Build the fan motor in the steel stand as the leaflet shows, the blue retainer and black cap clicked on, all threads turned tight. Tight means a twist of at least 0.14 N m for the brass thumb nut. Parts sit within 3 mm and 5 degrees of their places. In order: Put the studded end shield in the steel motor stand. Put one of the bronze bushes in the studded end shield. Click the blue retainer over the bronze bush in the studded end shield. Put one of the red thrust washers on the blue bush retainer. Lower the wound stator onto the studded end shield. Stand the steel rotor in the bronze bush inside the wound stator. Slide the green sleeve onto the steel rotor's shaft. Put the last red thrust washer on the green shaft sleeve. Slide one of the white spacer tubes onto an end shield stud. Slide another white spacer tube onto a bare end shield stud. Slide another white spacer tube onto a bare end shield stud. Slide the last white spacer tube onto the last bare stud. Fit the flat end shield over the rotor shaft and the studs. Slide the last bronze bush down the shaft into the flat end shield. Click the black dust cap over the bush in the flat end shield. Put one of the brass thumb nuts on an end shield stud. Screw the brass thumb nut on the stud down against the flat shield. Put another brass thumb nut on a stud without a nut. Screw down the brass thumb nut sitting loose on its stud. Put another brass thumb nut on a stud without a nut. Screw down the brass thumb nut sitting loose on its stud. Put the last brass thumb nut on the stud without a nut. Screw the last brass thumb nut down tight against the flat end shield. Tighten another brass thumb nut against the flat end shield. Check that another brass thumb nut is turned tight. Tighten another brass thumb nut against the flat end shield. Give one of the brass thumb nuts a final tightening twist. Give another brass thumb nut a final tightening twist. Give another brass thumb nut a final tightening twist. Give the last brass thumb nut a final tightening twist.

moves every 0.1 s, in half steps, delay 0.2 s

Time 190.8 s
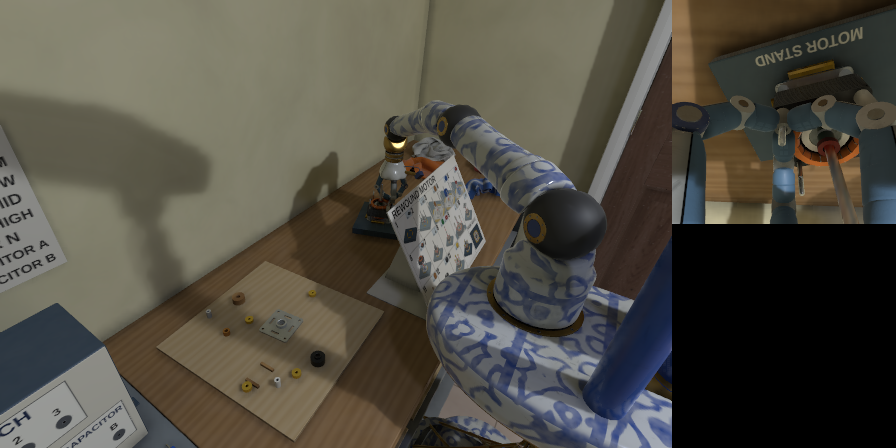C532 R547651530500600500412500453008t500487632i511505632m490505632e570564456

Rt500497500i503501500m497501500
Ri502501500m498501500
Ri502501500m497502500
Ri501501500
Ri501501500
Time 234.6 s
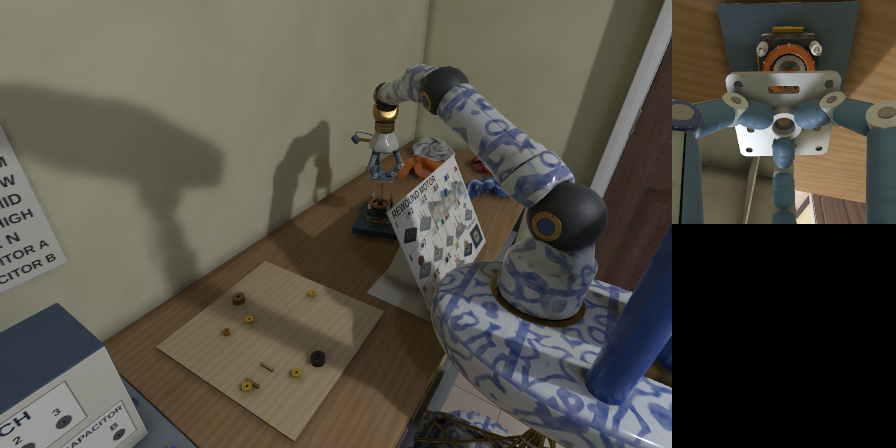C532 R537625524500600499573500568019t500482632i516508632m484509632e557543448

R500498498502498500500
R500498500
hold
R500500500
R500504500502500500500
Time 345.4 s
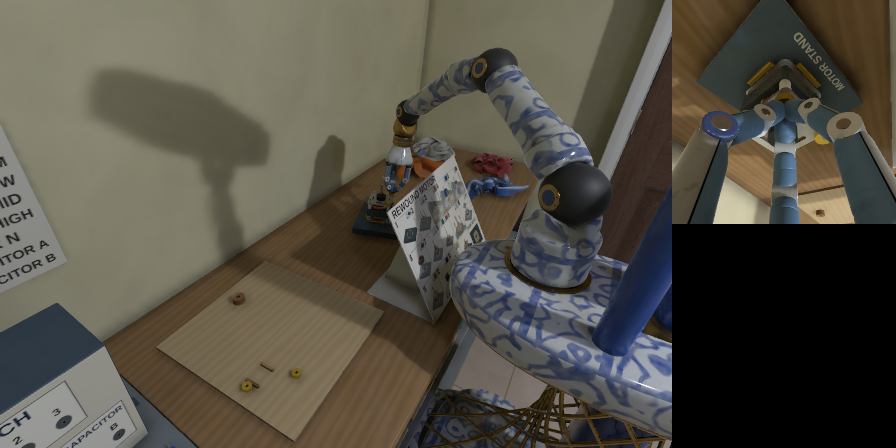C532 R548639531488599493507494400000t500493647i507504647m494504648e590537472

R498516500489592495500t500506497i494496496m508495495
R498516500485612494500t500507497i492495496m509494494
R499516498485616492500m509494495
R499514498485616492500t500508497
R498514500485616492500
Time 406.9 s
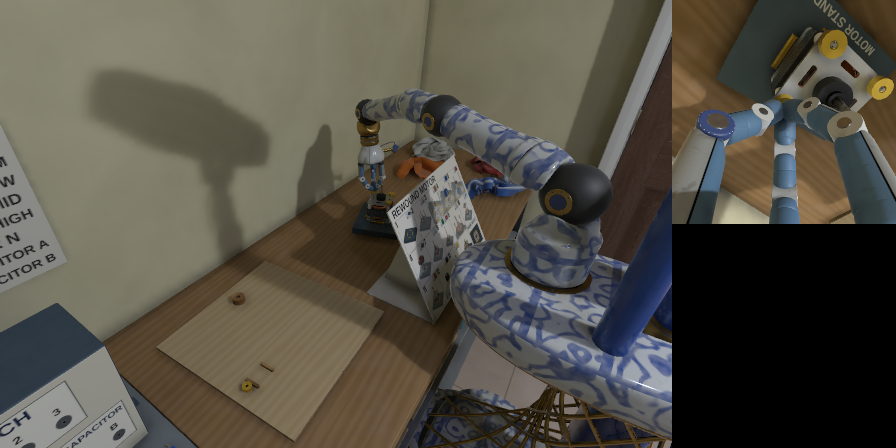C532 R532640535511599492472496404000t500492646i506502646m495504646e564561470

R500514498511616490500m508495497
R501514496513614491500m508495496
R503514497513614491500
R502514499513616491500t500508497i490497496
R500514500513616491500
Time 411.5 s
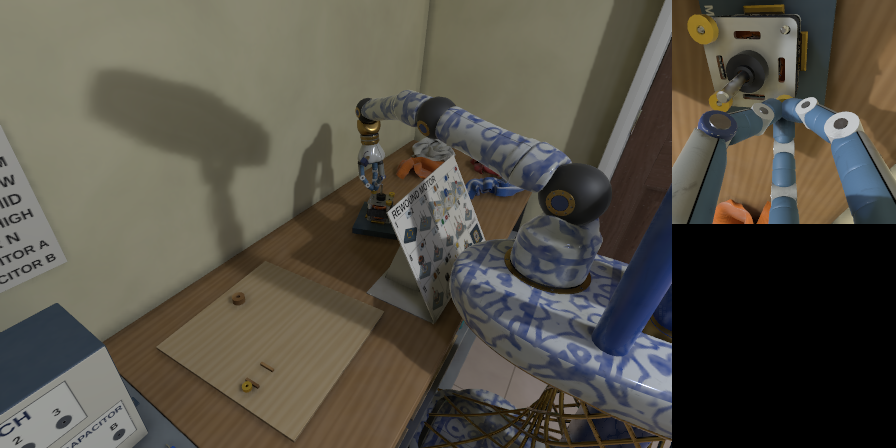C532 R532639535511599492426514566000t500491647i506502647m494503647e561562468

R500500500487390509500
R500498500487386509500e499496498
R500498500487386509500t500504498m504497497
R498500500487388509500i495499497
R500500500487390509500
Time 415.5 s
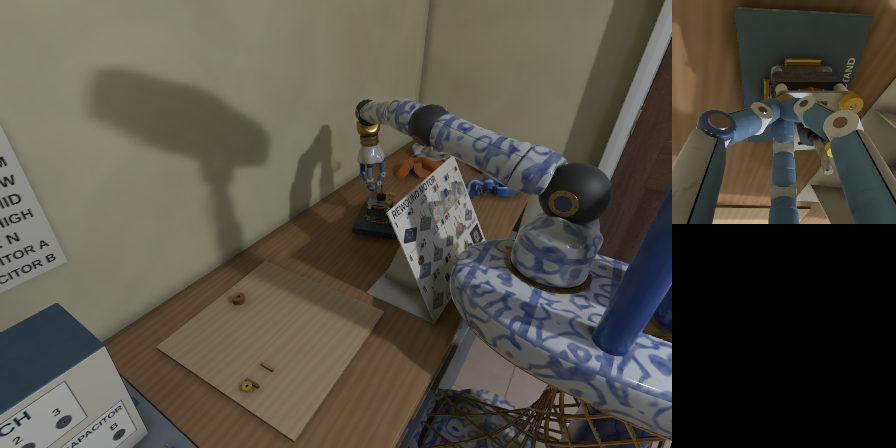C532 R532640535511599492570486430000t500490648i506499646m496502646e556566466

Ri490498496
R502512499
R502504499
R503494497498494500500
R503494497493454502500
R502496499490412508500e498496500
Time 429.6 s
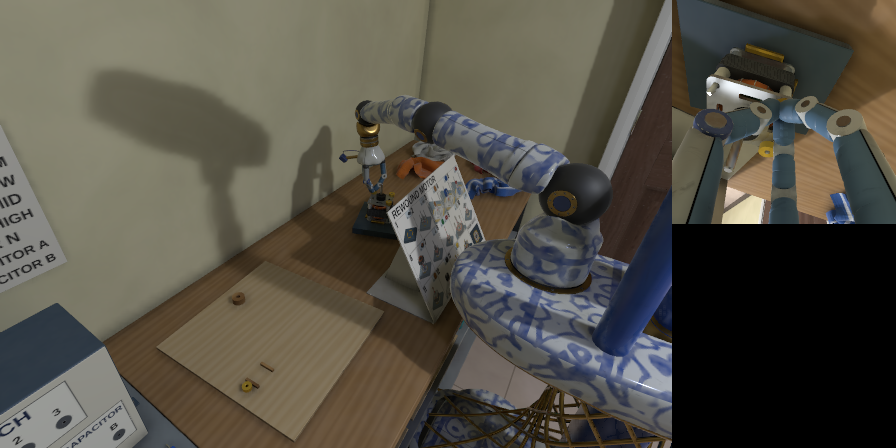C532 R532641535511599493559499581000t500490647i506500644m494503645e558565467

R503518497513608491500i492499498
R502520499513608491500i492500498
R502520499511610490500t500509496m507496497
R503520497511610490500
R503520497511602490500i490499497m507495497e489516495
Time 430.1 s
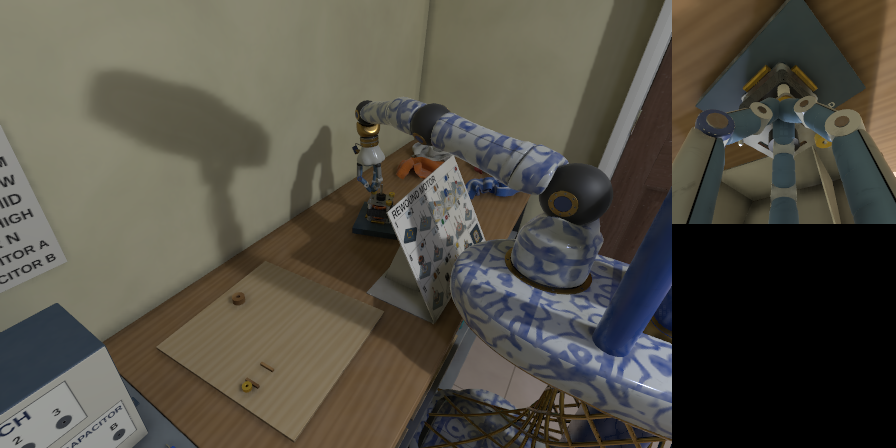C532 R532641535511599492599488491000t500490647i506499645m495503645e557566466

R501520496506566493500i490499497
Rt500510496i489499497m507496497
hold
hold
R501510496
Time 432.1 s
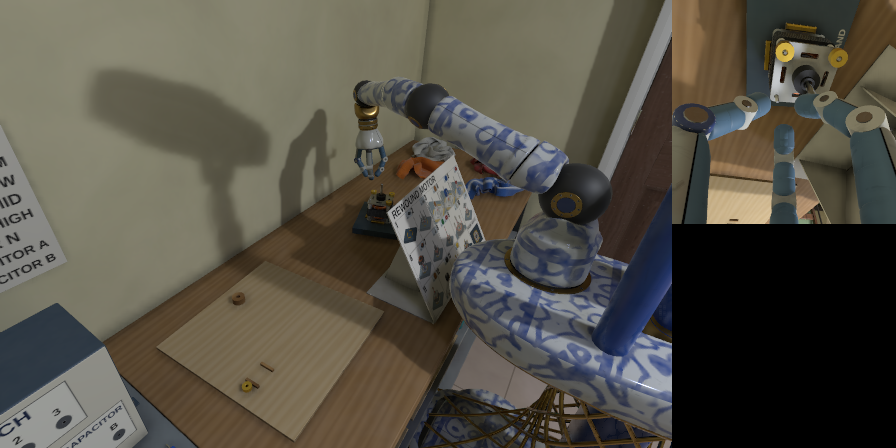C532 R529625527510599492580487441026t500478647i517510647m482510647e552553458

R473506442497464503500
R473506440495464503500e479474452
R473506440495464503500
R473506440497466505500
R473506442497466505500
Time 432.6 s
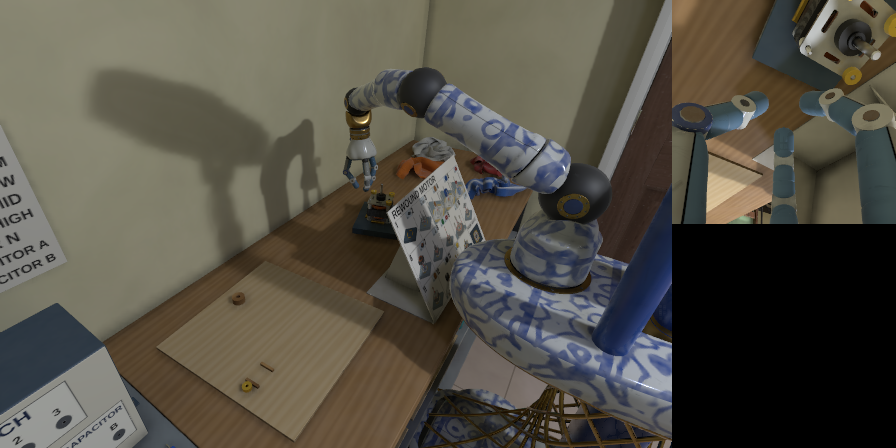C532 R521627510510599492596489473029t500477647i520511646m480511647e545542443

R473506442497464503500
R473506440495464503500
R473506442495464503500
R473506442497464503500
R475506442497464503500
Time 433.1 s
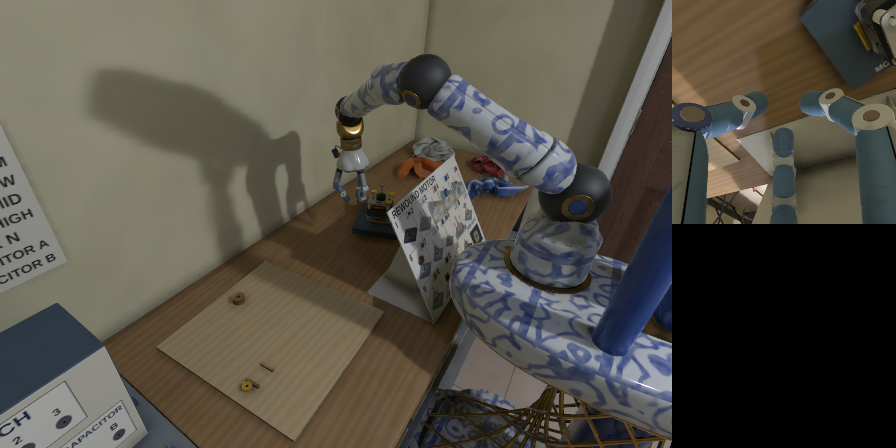C532 R514629493508599492599493508029t500477647i520511646m480511647e542535432

R473506440497464505500
R473506440497464505500
R473506442497464503500
R473506442497466503500
R473506440497466503500
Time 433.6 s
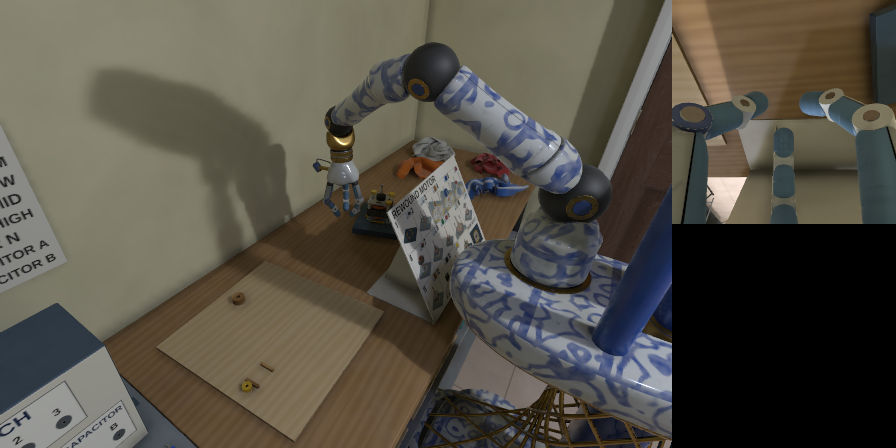C532 R507630478506600493592497539029t500477647i520511646m480511647e542529423

R473506440499464504500
R473506440499464504500
R473506442497464503500
R473506442497464505500e498496473
R471506442499464506500e498496473
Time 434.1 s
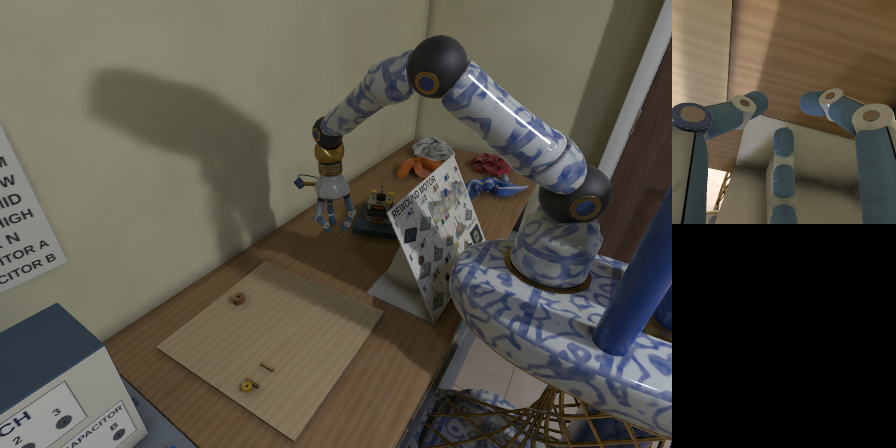C532 R499632460505600493571501570029t500477647i520511646m480511647e543526415

R473506440499464504500
R473506442499464504500
R473506442499464504500
R473506440497464503500
R473508440497464503500
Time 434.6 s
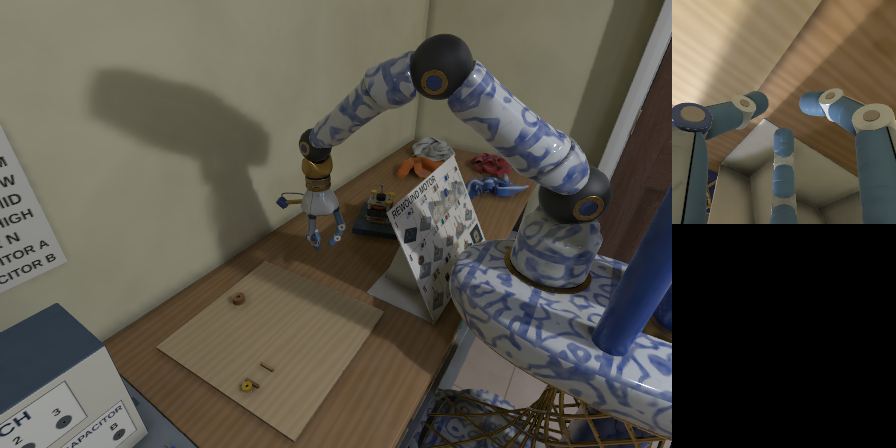C532 R491634444504600494542504591029t500477647i520511646m480511647e542525409

R473508442499464504500
R473506442499466504500
R473506440499464506500
R473506440499464506500
R473506440499464504500
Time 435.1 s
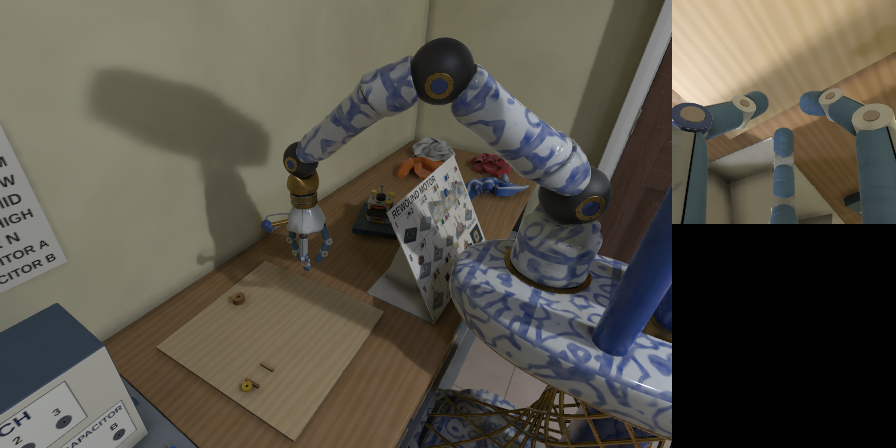C532 R483636427502600493508506599029t500477647i520511646m480511647e541526403

R473506442501464504500
R473506440501464504500
R475506442499464504500
R473506442499464504500
R473506442499464504500
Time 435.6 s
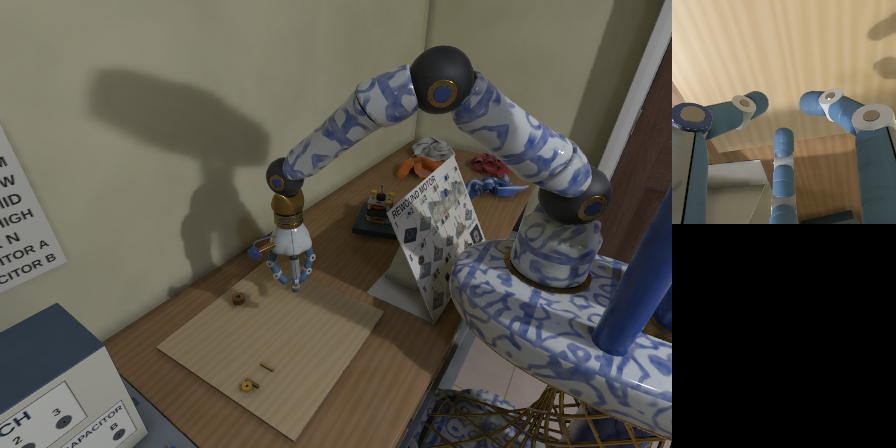C532 R476638410501600494473506596029t500477647i520511646m480511647e540528398

R473506440501464504500
R473506440501464504500
R473506442499464504500
R473508440499464504500
R473506442501464504500
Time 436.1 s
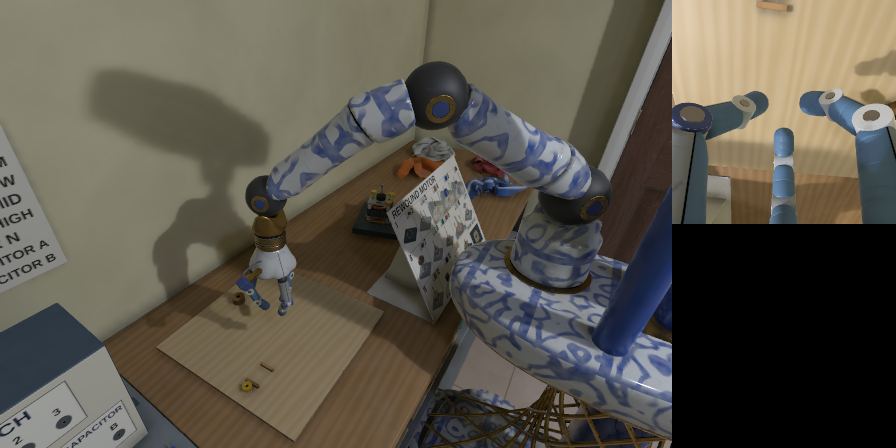C532 R468640394500600494441504581029t500477647i520511646m480511647e537532392

R473506442501464504500
R473506440501464504500
R473506442501466506500
R475510441501464504500
R476518445501464504500
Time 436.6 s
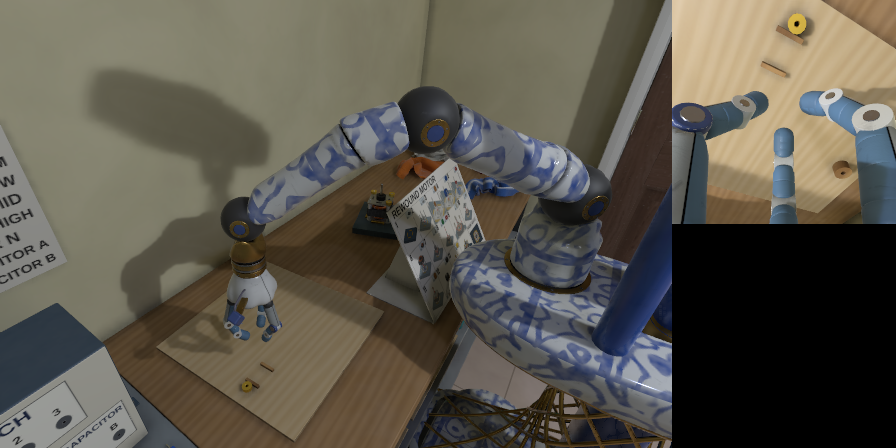C532 R460642377498600495417501555029t500477647i520511646m480511647e534540387

R475528449501464504500
R483542461501464504500
R488552474501466504500
R493548488499478504500
R497540497
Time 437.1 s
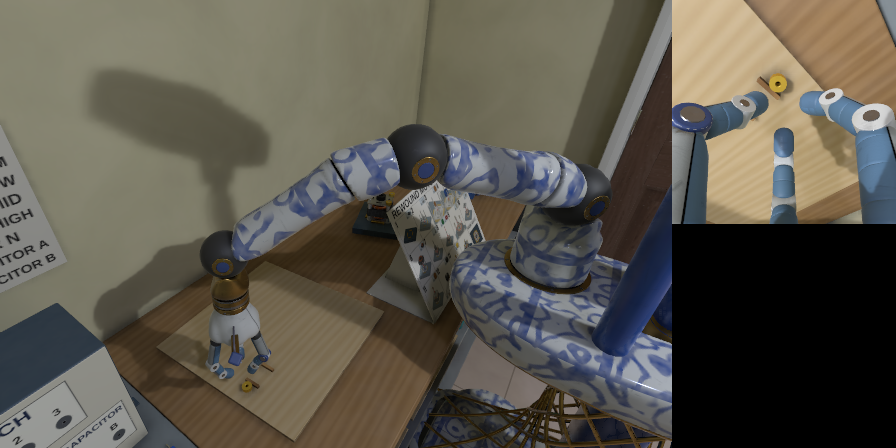C532 R455650364497600495403498523030t500477647i520511646m480511647e530552382

R500520500500498502500
R500506500
R502500500500500500500
hold
R502500500
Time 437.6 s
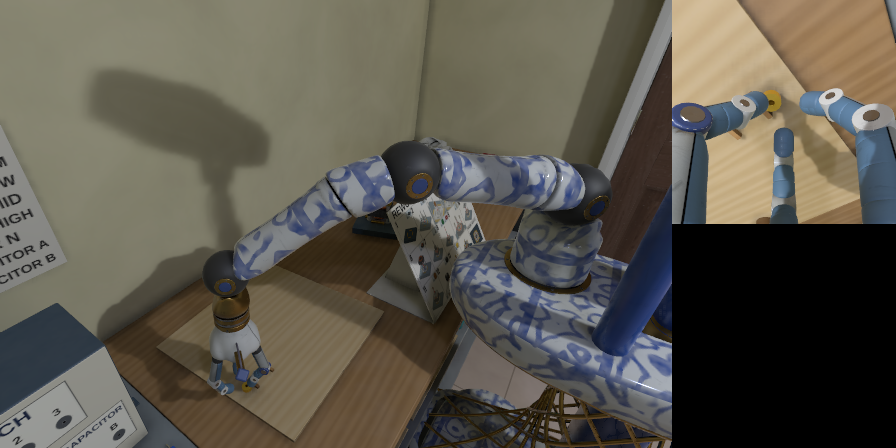C532 R454657363496600495401496516030t500477647i520511646m480511647e528558381

R504510499500492500500
R507520498500484500500
R505526497500488500500
R503524497
R500518498
R500510500
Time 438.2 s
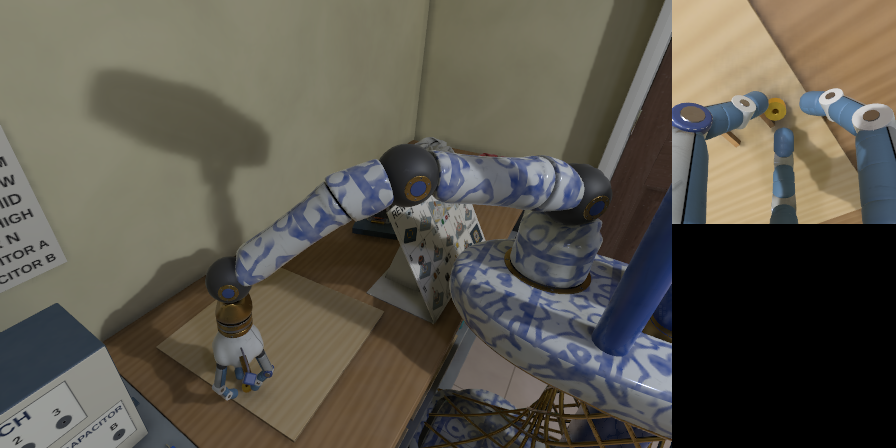C532 R455661362496600494400497509030t500477647i520511646m480511647e527560382

R500506500
hold
hold
Rt500503501m503498500
Rm503499500
Rt500503501
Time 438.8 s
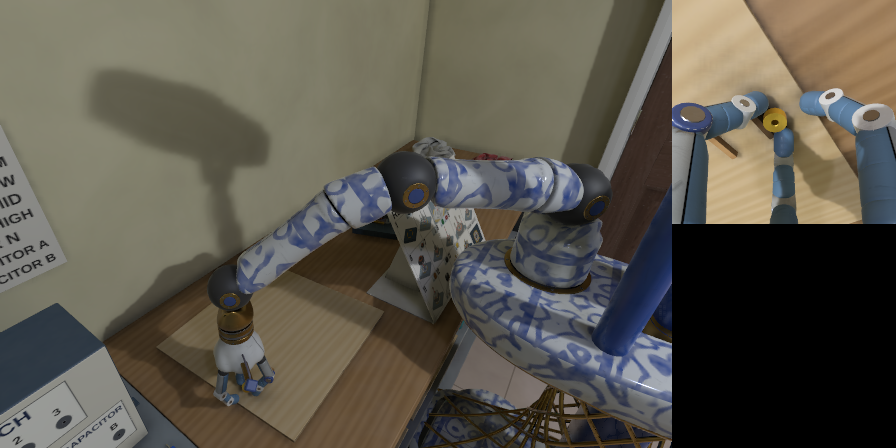C532 R455664362496600494400497508029t500477647i520511646m480511647e527562381

Rt500504500m503499500
Rt500504500m503498500
Rt500505500m503498500
Rt500506499m503497500
Rt500507497
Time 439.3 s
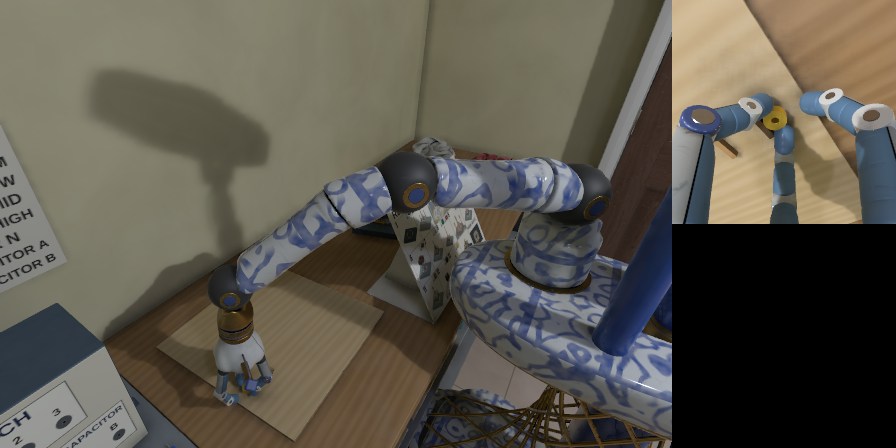C532 R455664362496600494400497508024t500481648i520511646m483510647e527562381

Rt500507496m504495498
Rm505494497
Rm504493497
Rt500504497m504492497
R500498500
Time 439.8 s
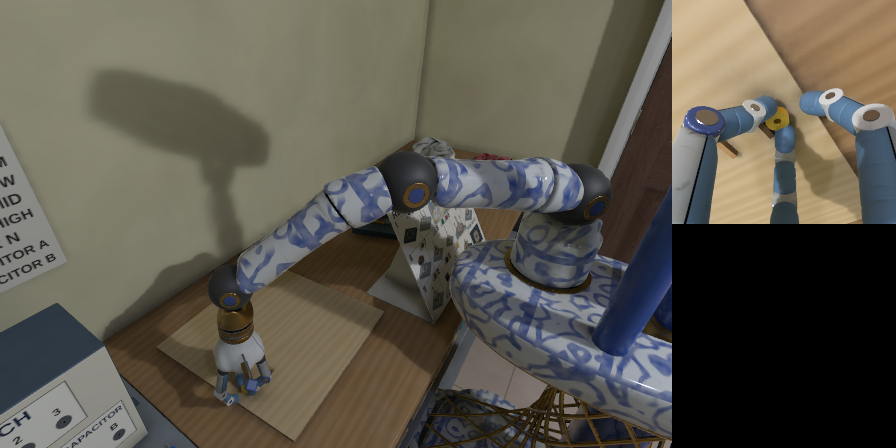C532 R455664362496600494400497508022t500485647i520511646m484510648e527562381

R500482502
R500466508t500504498
R499464529
R494468550
R492480566
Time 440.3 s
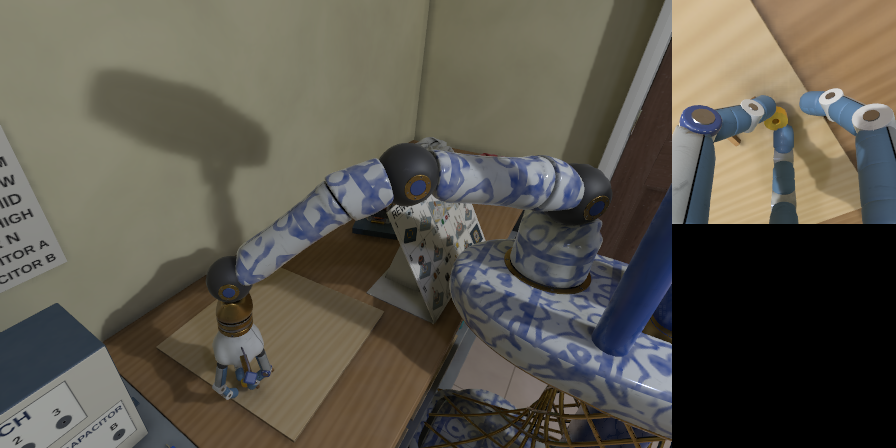C532 R455659364496600494400496508022t500484646i520511646m483509648e528559382

R491496572
R493512564
R495524546
R496528524
R498526508
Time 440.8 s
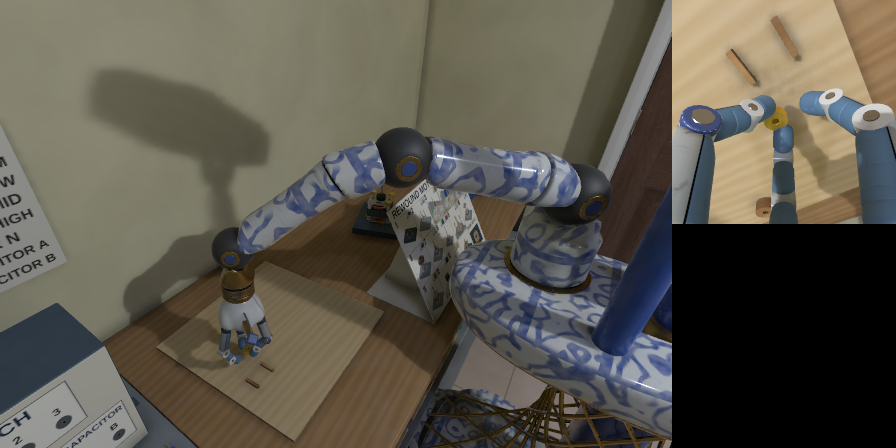C532 R453658381496600494400497508023t500484646i520511646m483509648e527556391

R501514502
R502504500
hold
hold
hold
R500504500
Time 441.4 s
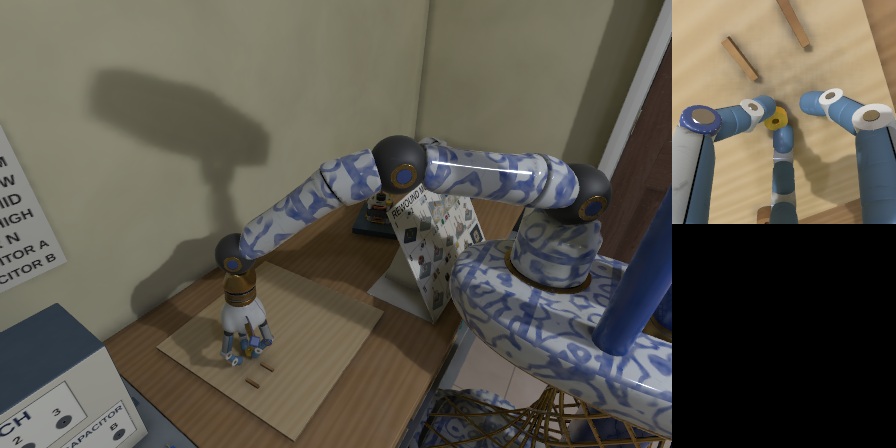C532 R453663383496600494400497508023t500484646i520511646m483509648e526560393

R500508500
hold
hold
R500500500
hold
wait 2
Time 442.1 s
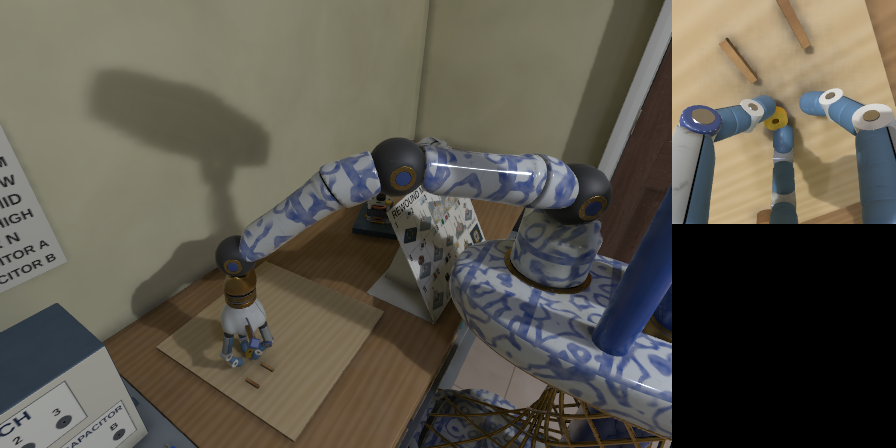C532 R453664383496600494400496508023t500484646i520511646m483509648e525560393

Rt500501500m502499499
Rt500501500m501500500
Rt500499500i501501500m499500500
Rt500499499i502501500m498500500
Rt500498499i503502500m497500499
Rt500497500m497501500
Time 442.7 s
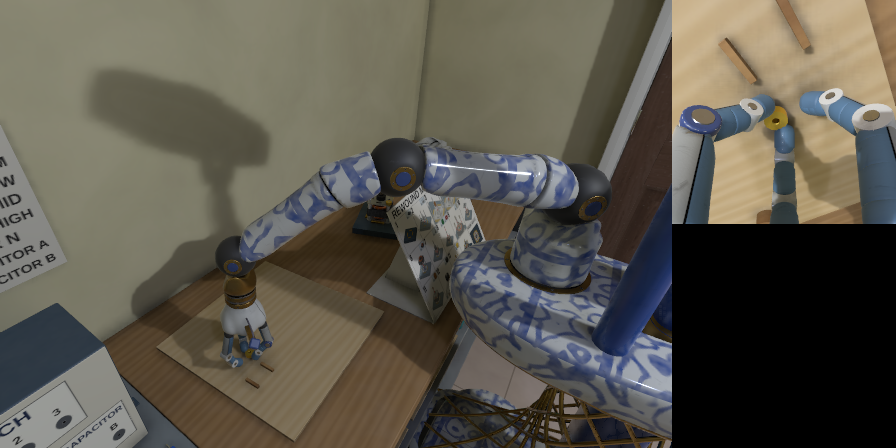C532 R453664383496600494400496508024t500483647i520512646m483510648e525561393

R503494503503500497500t500498500i501500500m498501500
R504490507507500496500t500497500i499499500m498502500
R506488508507500496500t500498500i497498500m499501499
R507490506507500496500
R503494503m501500499
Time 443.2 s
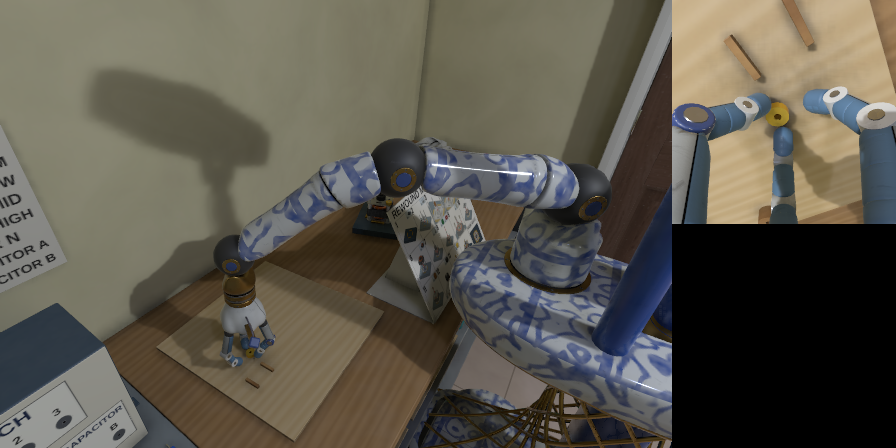C532 R453663383498600497400498508030t500479646i522513646m480511648e526561392

Rt500499500
hold
hold
R502504500
R504508501
R501510502
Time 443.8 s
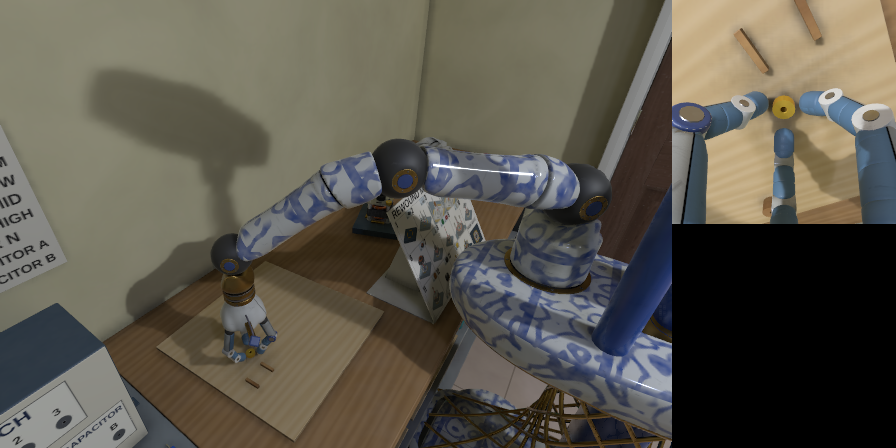C532 R454661384500600500400500508030t500477646i520511646m480512647e526560391

R500510502
R500508500
R500506500
R500502500
hold
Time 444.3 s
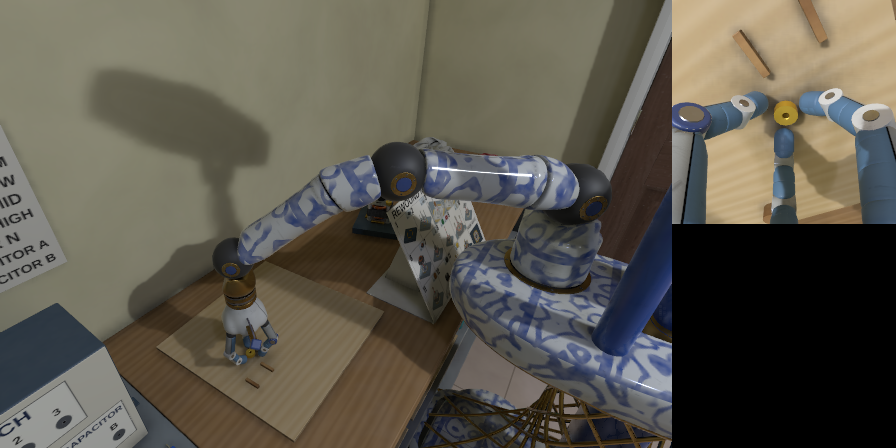C532 R454664384500600500400500508030t500477646i520511646m480512647e525562391

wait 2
Rt500504500i496498500m504498500
hold
Rt500504500i496498500m504497500
Rt500504500i496498500m504497500
Rt500504500i496498500m504497500
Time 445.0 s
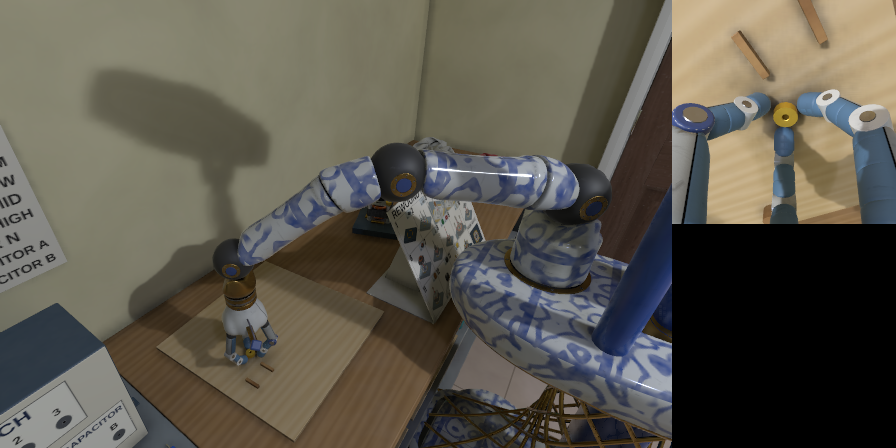C532 R454664384500600500400500508024t500480646i517510646m482510647e525562391

Rt500504500i496497500m505498500
Rt500504501i500499500m501500500
Rt500502499i496498498m504498498
Rt500505497i491495495m509495495
Rt500507495i487493493m512493493
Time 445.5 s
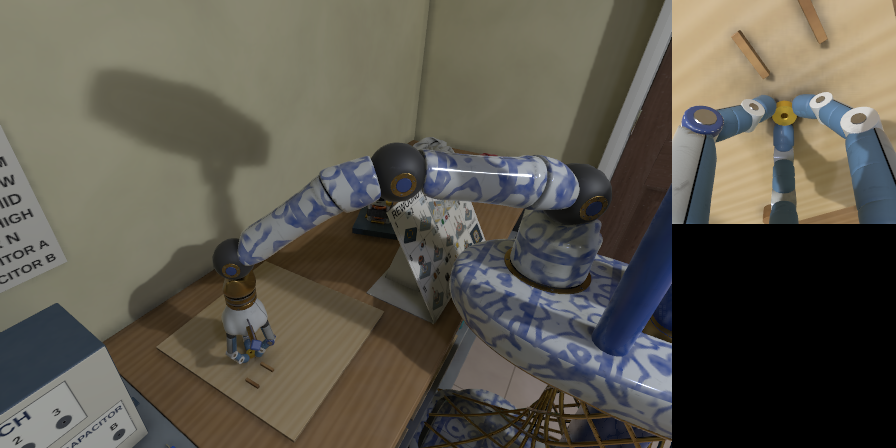C532 R454664384500600500400500508016t500484647i514508647m486508647e525562391

Ri488494494
hold
Rm510495495
hold
Ri489494494
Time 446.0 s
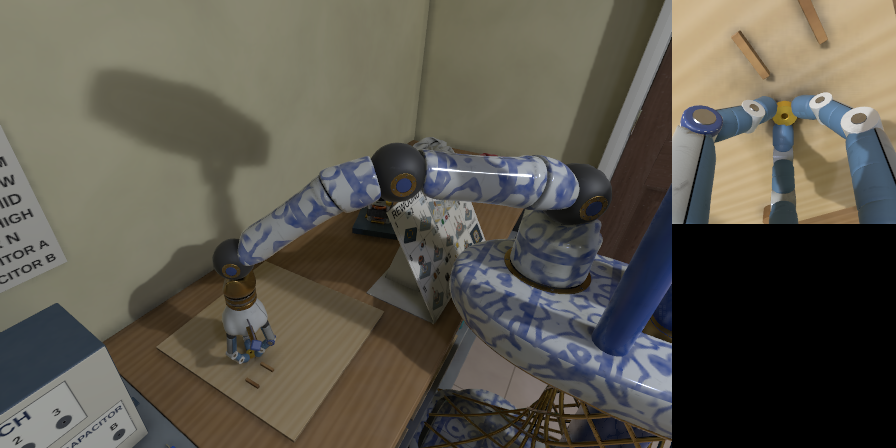C532 R454664384500600500400500508014t500485645i513508646m487507646e525562391

R500488500
R502466500500502500500
R504442501500504500500
R503418505500506498500
R509408514500506498500
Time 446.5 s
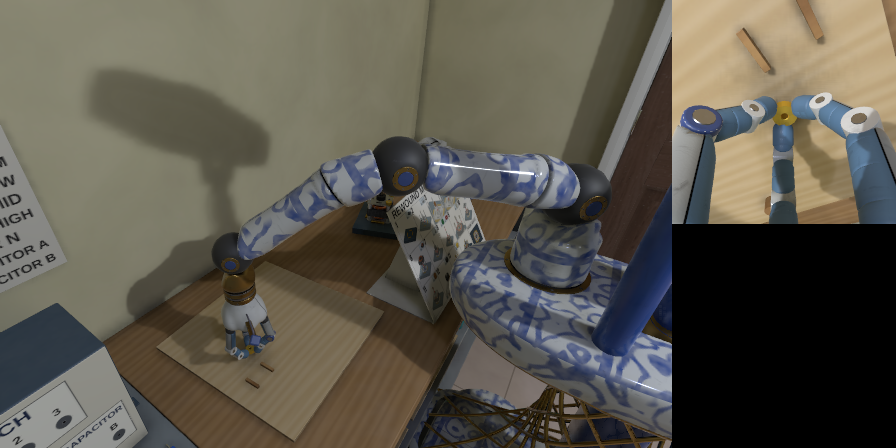C532 R454659384499600500400499509014t500485645i513508646m487507646e526559391

R516406528500508500500e525428506
R526414547500508500500
R536430564500508498500
R544450581500508498500
R549470588500508498500m511496495
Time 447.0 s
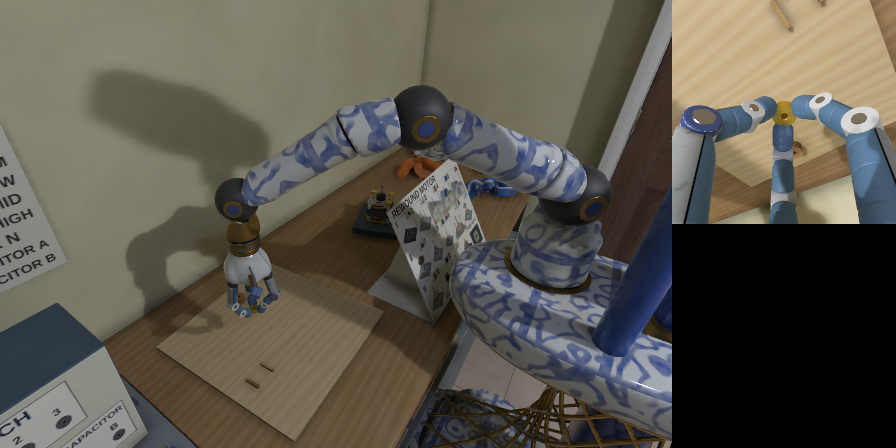C532 R459635393499600500401499516014t500485645i513508646m487507646e532540393

R550486590500508498500
R552494593500508498500
R552498593500508498500
R552500593500508498500
R552500593500508498500
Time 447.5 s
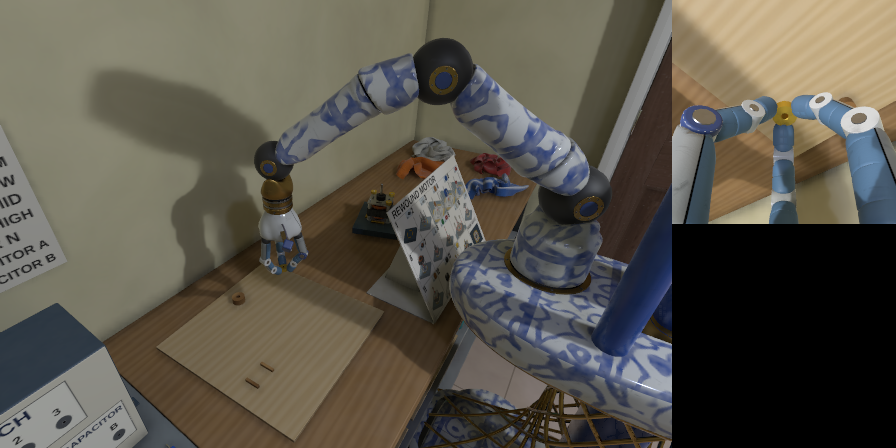C532 R472629417499600500403499524014t500485645i513508646m487507646e541526404

R551500595500508498500
R550498592500508500500
R552500593500508500500
R550500590500508498500
R550498590500508498500
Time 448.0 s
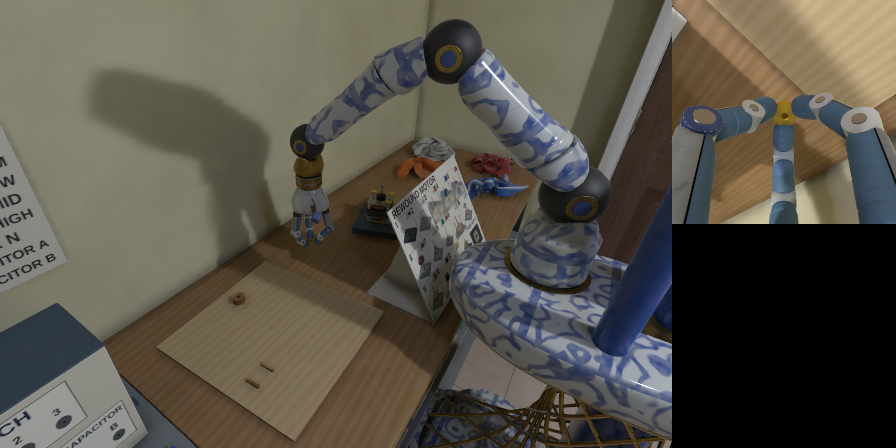C532 R486630443499600500405499531014t500485645i513508646m487507646e548520416

R550498592500508500500
R552500593500508500500
R552500593500508498500
R552500593502508499500
R550500590502508500500
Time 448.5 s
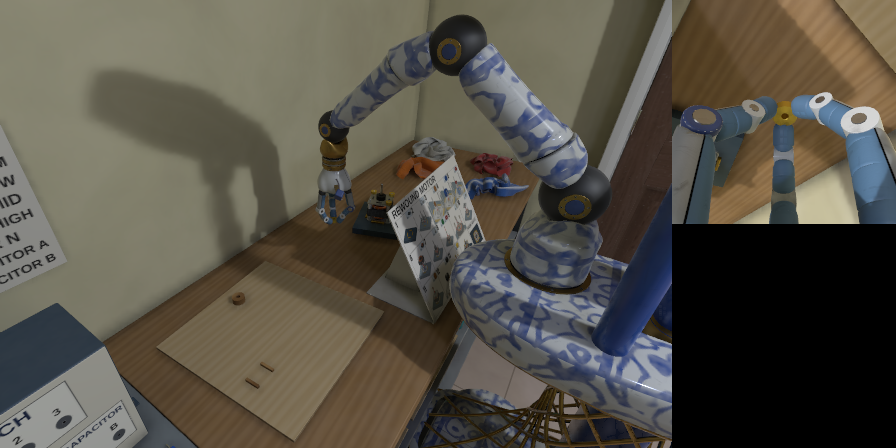C532 R501630469500600500408500538014t500485645i513508646m487507646e554519429

R550498590500508500500
R552498593500508500500e512516542
R552500593500508500500
R550500592502508499500
R551500588502508499500
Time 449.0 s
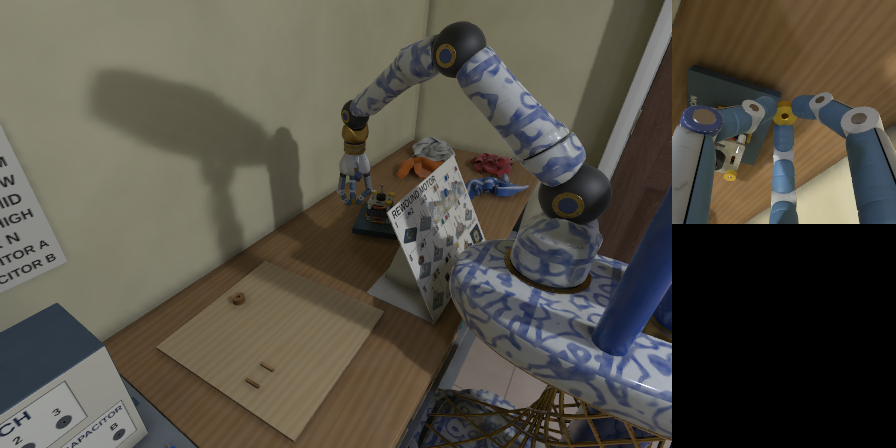C532 R515629495500600499411500546014t500485645i513508646m487507646e558523441

R548504584502508500500
R540510571502508500500
R527518550500506500500
R513528524
R504526507i488494493m510496495
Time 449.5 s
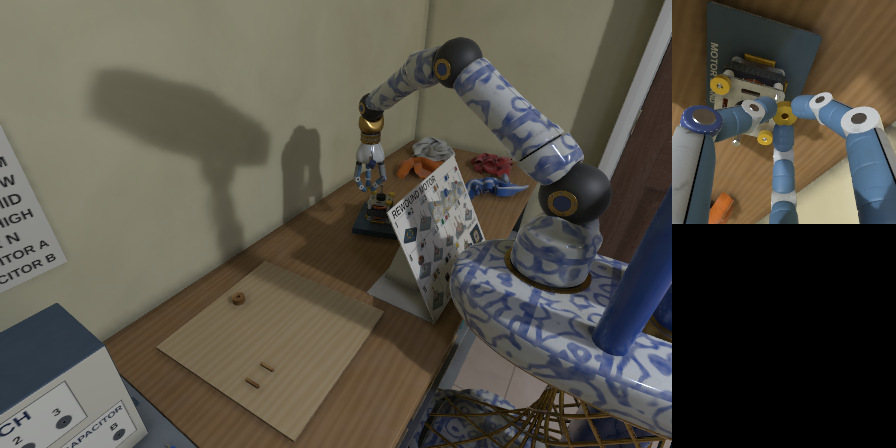C532 R527631517501600500415501552014t500485645i513508646m487507646e563530454

R500512502502500500500
R500502500
hold
hold
hold
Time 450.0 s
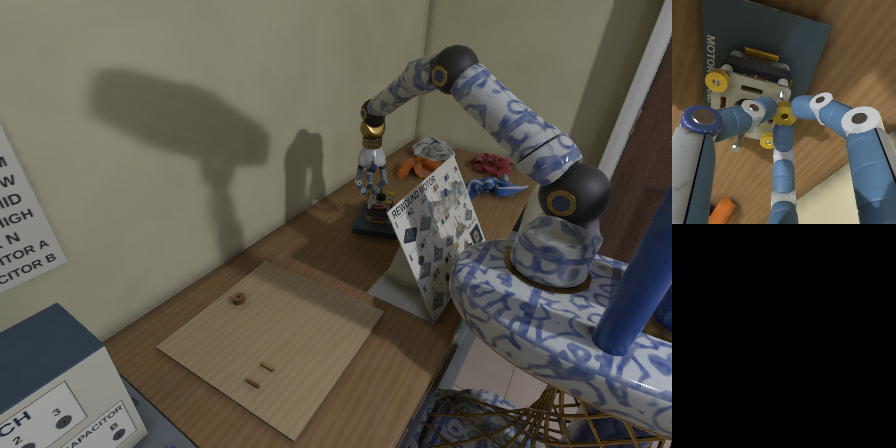C532 R528635520500600500415500553014t500485645i513508646m487507646e563534457

hold
R500500498
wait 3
R501504502
R503508505
R503514505
R500516502
R500512500
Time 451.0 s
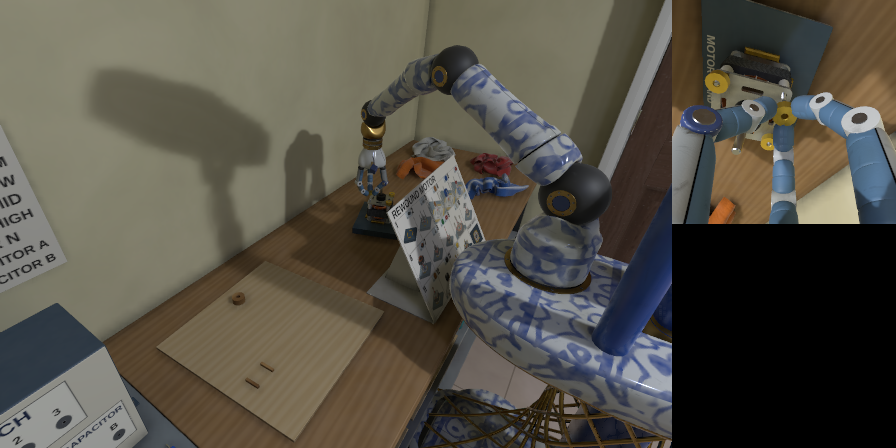C532 R528636520500600500415500553014t500485645i513508646m487507646e563534457

R500510500
R500510500
R500510500
R500508498
R500508498
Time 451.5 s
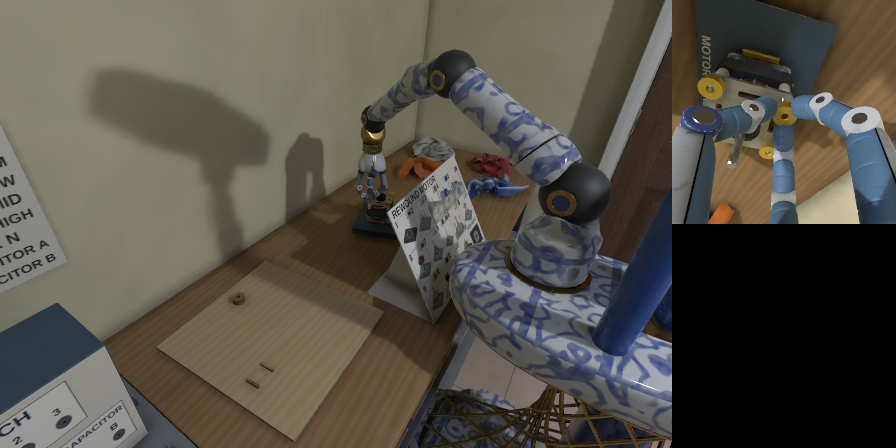C532 R528640520500600500415500553014t500485645i513508646m487507646e562536458

R500508500
R500506502
hold
R500500500
hold
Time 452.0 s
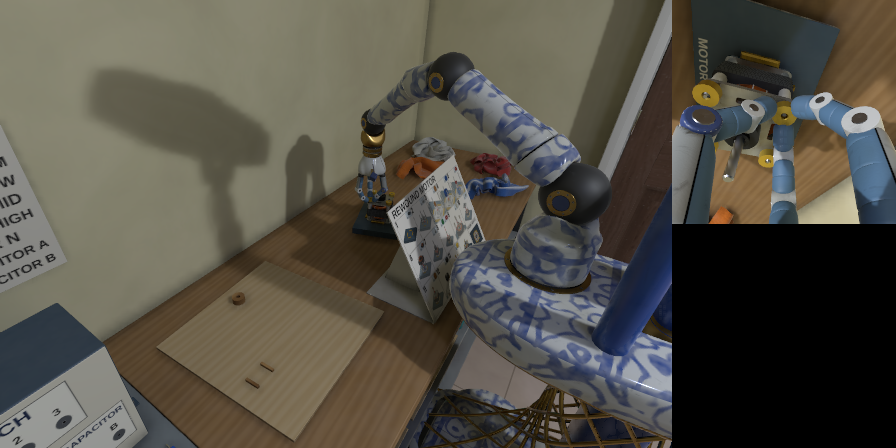C532 R529642520500600500415500553014t500485645i513507646m487507646e562538459

hold
Rt500503499i494497498m505498498
Rt500500499i499500500m501500500
Rt500499500i501500500m499501500
Rt500499500i501501500m499501500
Rt500499500i501501500m499501500
Rt500499500
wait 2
R500492500i501501500m498501500
R500484500500500498500t500499501
R497482495507500487500i501501500m498501500
